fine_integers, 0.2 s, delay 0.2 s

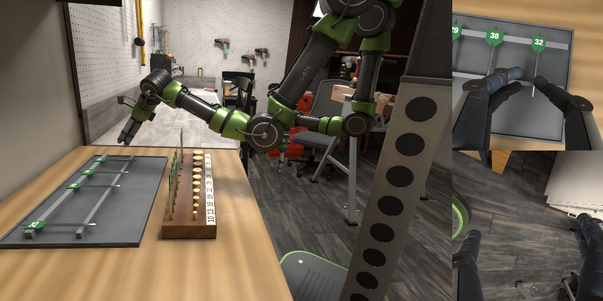R 416 -230 691, 37 -5 -93, 84 -41 36, 126, tips 0 -75 146, 12 74 147, -12 74 147. L 653 445 901, 37 37 -85, 69 -72 -2, 14, tips 0 17 145, 12 -15 146, -12 -15 147. Base. Camera -89 927 1177, 53 -78 -34, -81 -58 6
41626,-22970,69115,24093,15473,4276,12610,0,-7485,14559,1152,7369,14672,-1152,7368,14672,65324,44532,90075,-26295,-10474,-7319,1449,0,1650,14543,1151,-1531,14637,-1151,-1487,14686,0,0,0

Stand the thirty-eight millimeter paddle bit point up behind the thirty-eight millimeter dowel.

41599,-22981,69123,24097,15470,4291,12610,0,-7483,14560,1151,7361,14675,-1152,7361,14675,65869,51066,89600,-27318,-10413,-2053,1465,0,1656,14540,1151,-1541,14633,-1152,-1497,14681,0,-1,0
